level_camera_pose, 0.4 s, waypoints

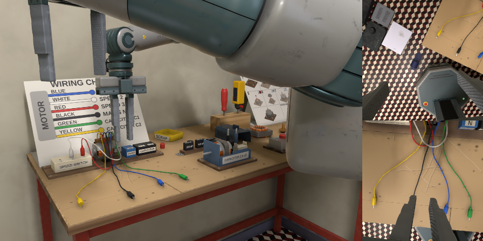R -160 239 840, 2 100 -8, 87 2 50, 25. L -192 41 581, 0 100 0, 38 0 92, 128. Base. Camera 1174, 0 22 97, 100 0 0
R460560460502600492587502550025 L452510395500600500538500592128 B500500500

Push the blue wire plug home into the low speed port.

R478568457524585452589501546025
